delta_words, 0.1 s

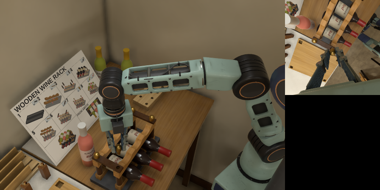R -76 811 578, 0 100 1, 97 -1 25, 22. Base. Camera 1070, 0 71 71, 100 0 0

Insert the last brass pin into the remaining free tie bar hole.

R left 7 down 29 near 16 ccw 1 tipleft 1 close 10 B500500500
